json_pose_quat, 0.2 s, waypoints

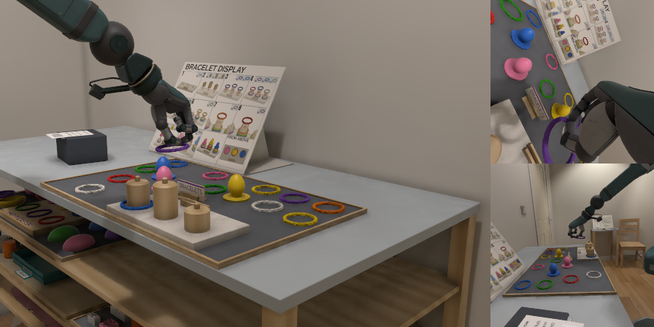R 505 243 931, 29 -19 -94, 60 80 3, 0, tips 17 36 106, 19 54 108, 7 44 66. Base. Camera 551 -781 1135, 7 97 -23, 100 -7 0
{"arm": {"position": [0.505, 0.243, 0.931], "rotation": [0.171, 0.315, 0.933, -0.042], "gripper": 0.000, "thumb": [0.017, 0.036, 0.106], "index": [0.019, 0.054, 0.108], "middle": [0.007, 0.044, 0.066]}, "base": [0.000, 0.000, 0.000]}

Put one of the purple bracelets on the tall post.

{"arm": {"position": [0.503, 0.191, 0.928], "rotation": [0.170, 0.355, 0.918, -0.053], "thumb": [0.018, 0.040, 0.104], "index": [0.020, 0.050, 0.106], "middle": [0.007, 0.045, 0.065]}}
